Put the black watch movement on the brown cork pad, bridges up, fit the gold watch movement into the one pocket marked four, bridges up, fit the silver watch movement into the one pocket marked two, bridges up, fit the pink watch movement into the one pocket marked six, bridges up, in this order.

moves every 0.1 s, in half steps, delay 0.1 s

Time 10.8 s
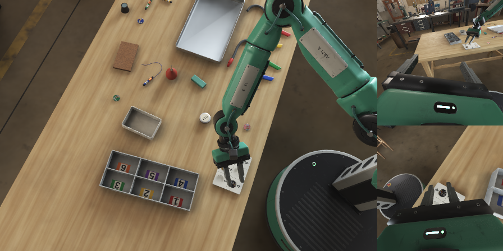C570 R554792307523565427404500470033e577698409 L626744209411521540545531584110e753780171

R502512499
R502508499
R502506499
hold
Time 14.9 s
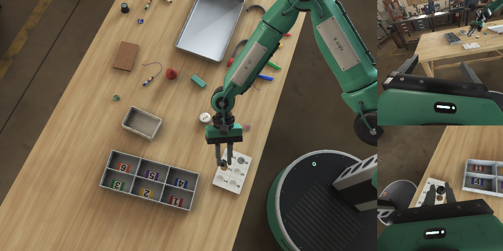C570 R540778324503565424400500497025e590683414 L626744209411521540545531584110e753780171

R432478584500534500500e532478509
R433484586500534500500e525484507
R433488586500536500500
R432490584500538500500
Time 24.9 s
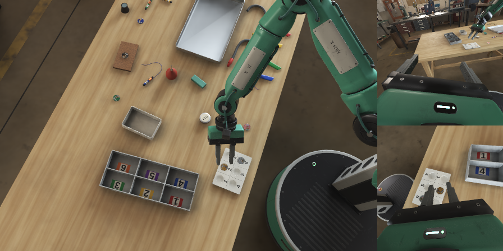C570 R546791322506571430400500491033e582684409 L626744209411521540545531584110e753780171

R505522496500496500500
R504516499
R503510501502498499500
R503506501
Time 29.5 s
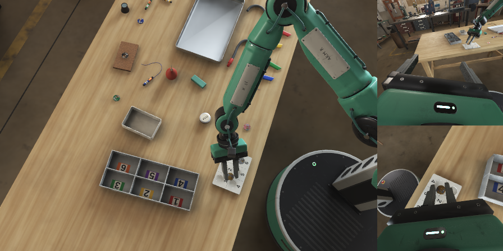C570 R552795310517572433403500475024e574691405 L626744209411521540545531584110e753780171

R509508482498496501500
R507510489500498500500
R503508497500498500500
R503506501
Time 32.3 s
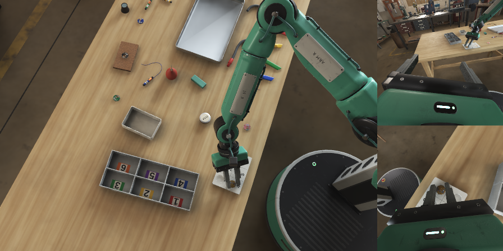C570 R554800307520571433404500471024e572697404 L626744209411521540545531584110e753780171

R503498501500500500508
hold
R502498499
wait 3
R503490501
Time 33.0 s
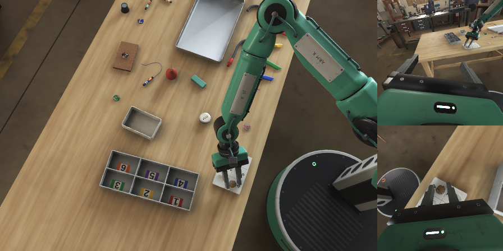C570 R554800307520571433404500471032e572697404 L626744209411521540545531584110e753780171

R503482503
R505474509501504502500
R510472520501506502500
R519476542500512500500
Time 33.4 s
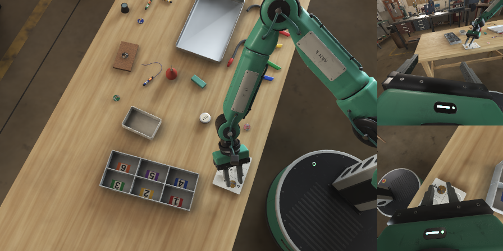C570 R554796309518572433404499474032e574691405 L626744209411521540545531584110e753780171

R527484561499518498500
R529492564500520500500
R526498557500518500500
R521502546502514499500
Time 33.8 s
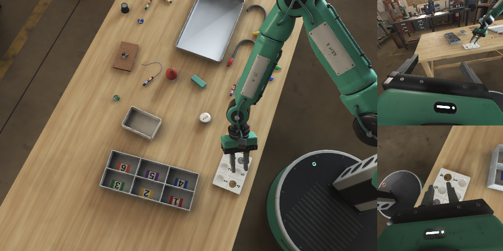C570 R560794321509571430401499487032e585683411 L626744209411521540545531584110e753780171

R515504535502510499500
R511506522
R507506515500502500500
R505506509500502500500
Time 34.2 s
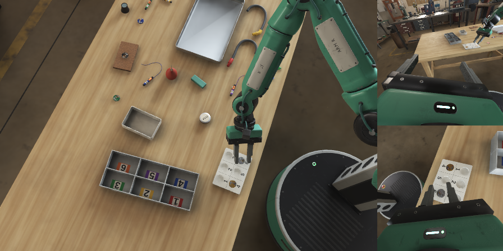C570 R562795327505572431400500492032e589683413 L626744209411521540545531584110e753780171

R503506503
hold
hold
R503498501
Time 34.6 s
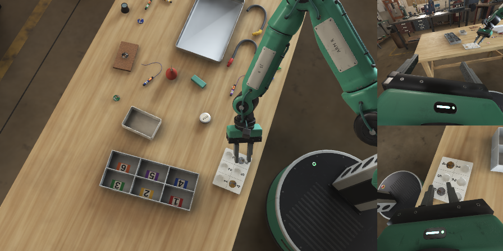C570 R562796327505572431400500492032e589683414 L626744209411521540545531584110e753780171

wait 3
R503504501
R503510501
R503510501
R503510501
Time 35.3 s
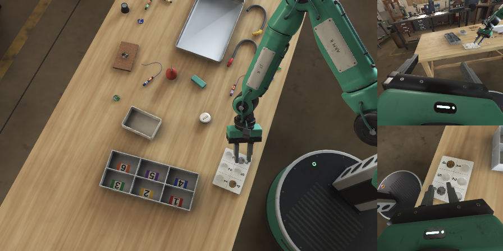C570 R562798327505572431400500492032e588685414 L626744209411521540545531584110e753780171

R503508501
R502506499
R502502499500502500500
R502502499
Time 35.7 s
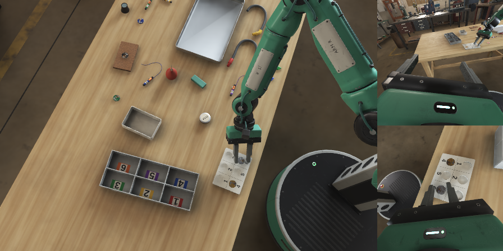C570 R562800328505572430400500493032e588686414 L626744209411521540545531584110e753780171

R503500501
hold
hold
R502498499500500500495
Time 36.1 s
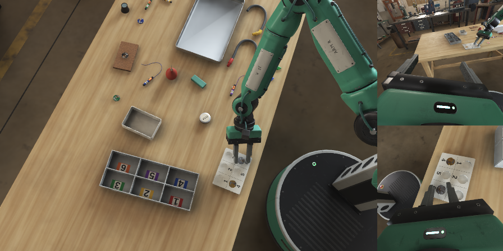C570 R562800328505572430400500493032e588687414 L626744209411521540545531584110e753780171

hold
R503498501500500500495
hold
R502498499500500500495
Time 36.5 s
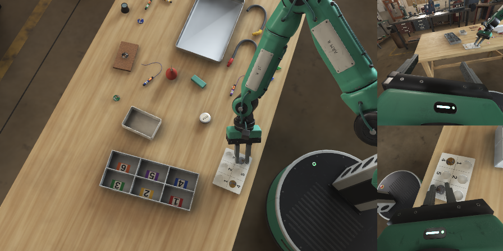C570 R562800328505572430400500493025e588687414 L626744209411521540545531584110e753780171

R502498499
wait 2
R502494499
R502490499
R500484500
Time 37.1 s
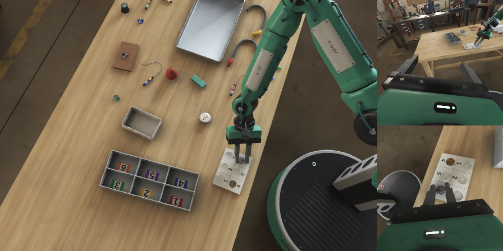C570 R562799328505572431400500493025e588686414 L626744209411521540545531584110e753780171

R497480499
R488478495500498500500
R478480490500496500500
R462486485501494502500
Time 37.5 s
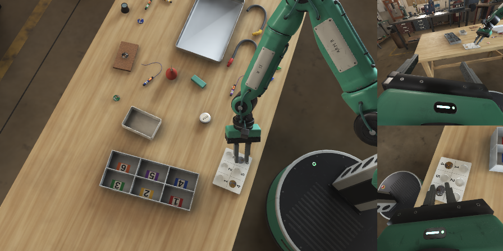C570 R559795326506572431400500492025e588683413 L626744209411521540545531584110e753780171

R450492480
R452498481498496501500
R464504484498496501500e472518486
R476508489
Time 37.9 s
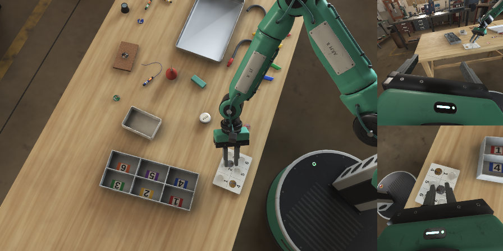C570 R550795323508572431401500489025e583685410 L626744209411521540545531584110e753780171

R486510494
R492508496
R497508499
R500506500
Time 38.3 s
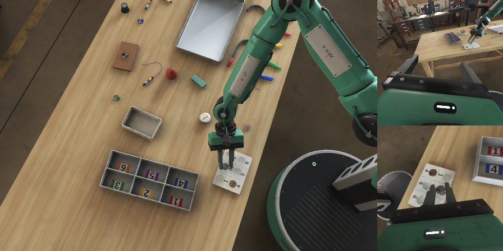C570 R547797321508572431401500488025e580689409 L626744209411521540545531584110e753780171

R503504501
hold
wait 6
R502500499
R502502499500498500500
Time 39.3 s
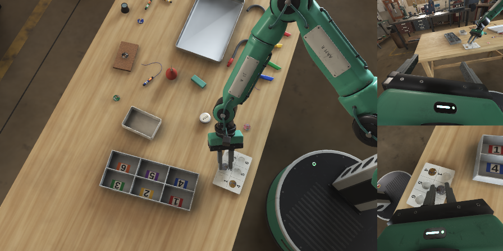C570 R547798322508572431401500488025e579690409 L626744209411521540545531584110e753780171

R503504501
R503504501
hold
R502502499
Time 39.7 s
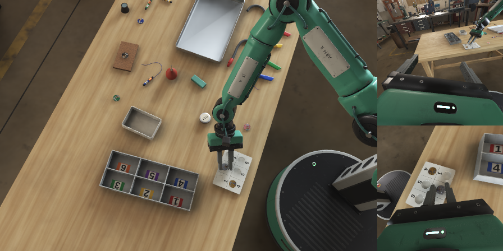C570 R547799322509572431401500487025e579690409 L626744209411521540545531584110e753780171

R502502499
R502502499
hold
hold
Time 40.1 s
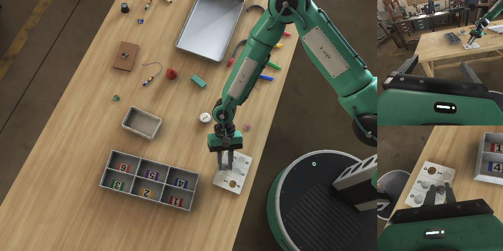C570 R547800322509572431401500487025e579691409 L626744209411521540545531584110e753780171

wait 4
R503498501500500500510
R503498501500500500508
hold
hold
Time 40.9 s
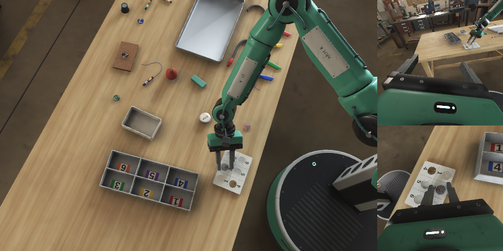C570 R547800322509572431401500487033e579691409 L626744209411521540545531584110e753780171

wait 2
R502490499501502502511
R503480501
R504466505500504500500
R507458510500506500500
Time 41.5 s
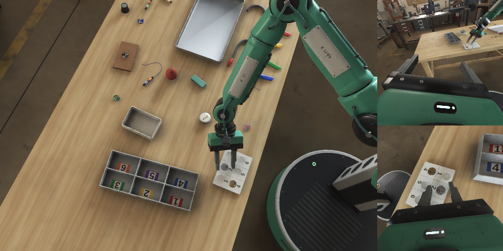C570 R547798322508572431401499488044e581688409 L626744209411521540545531584110e753780171

R517450528500512500500
R530446549500516500500
R543456570500522500500
R552472584500528500500
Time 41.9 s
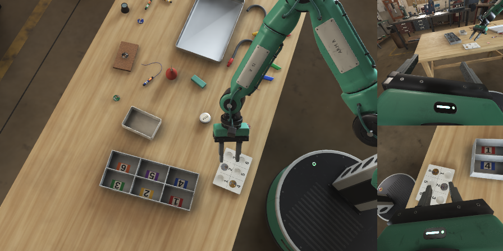C570 R551787330501572430400499498044e594676413 L626744209411521540545531584110e753780171

R556488591500530500500
R554498592499530498500
R550508587499526498500
R545514578500522500500
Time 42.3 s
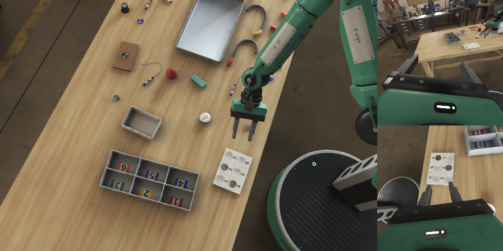C570 R561785346487572431402500518044e612672419 L626744209411521540545531584110e753780171

R538520560500516500500
R526524542502512499500e529510512
R515524527e506512506
R509522516502504499500e500514506
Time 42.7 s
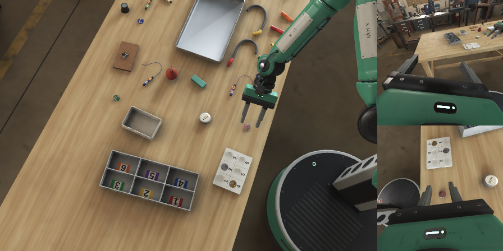C570 R569790360477572434405500532044e625674424 L626744209411521540545531584110e753780171

R506518506
R503512503500502500500
R503506501
hold
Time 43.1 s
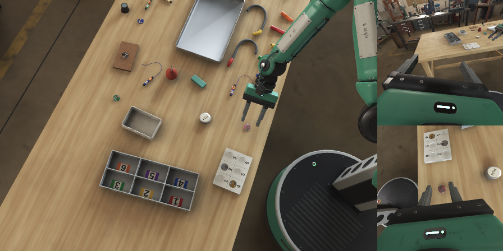C570 R570794362476572434406500534044e625677425 L626744209411521540545531584110e753780171

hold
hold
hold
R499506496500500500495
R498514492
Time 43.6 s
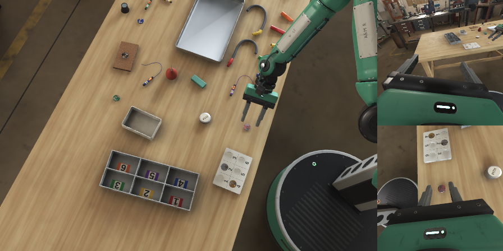C570 R570794362476572434406500533042e625677426 L626744209411521540545531584110e753780171

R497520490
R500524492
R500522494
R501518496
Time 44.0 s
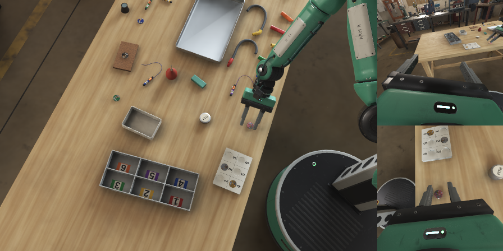C570 R569799360477572434406500534039e622683427 L626744209411521540545531584110e753780171

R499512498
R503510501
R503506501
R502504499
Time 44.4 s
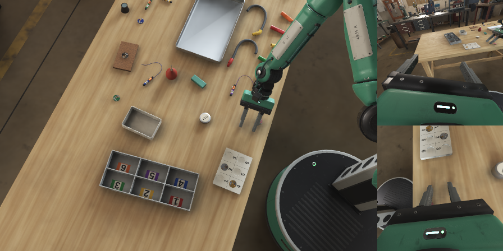C570 R569801360476572434406500534039e621685428 L626744209411521540545531584110e753780171

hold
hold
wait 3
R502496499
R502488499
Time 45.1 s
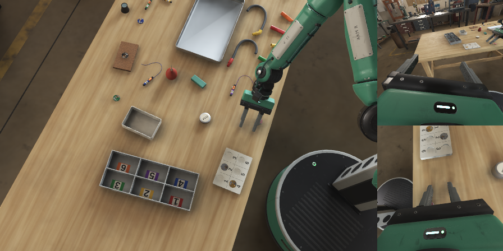C570 R569801360476572434406500534039e621685428 L626744209411521540545531584110e753780171

R507476502
R517472507
R535476518
R547486523
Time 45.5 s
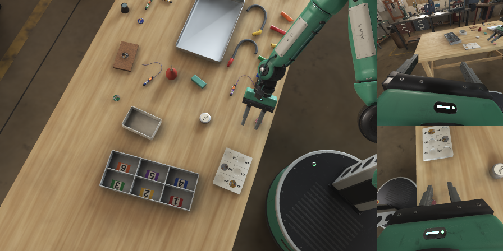C570 R573797361477572434406500534039e626680427 L626744209411521540545531584110e753780171

R547502523
R536512516
R522518510
R510518505
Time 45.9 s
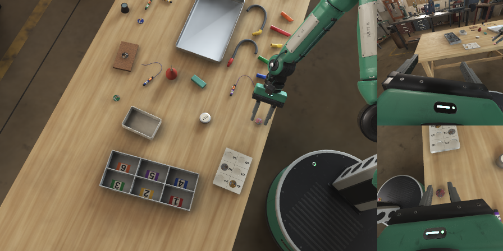C570 R580799365476572434406500534039e633680428 L626744209411521540545531584110e753780171

R503516503
R503510501
R503506501
R502504499
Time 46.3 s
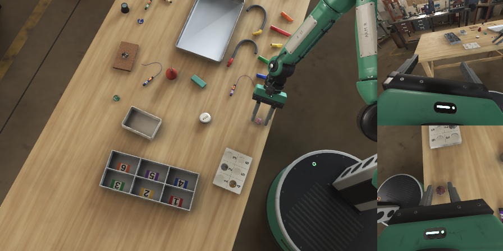C570 R581801365476572434406500534039e632683429 L626744209411521540545531584110e753780171

hold
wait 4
R503498501
R503494503
hold
